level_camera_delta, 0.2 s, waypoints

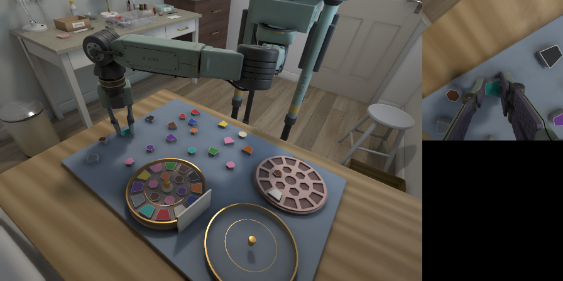R -243 441 544, 0 100 0, 93 0 37, 25. Base. Camera 1257, 4 66 75, 100 -7 0

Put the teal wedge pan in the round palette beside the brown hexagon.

R502484499499500500493 B500499500
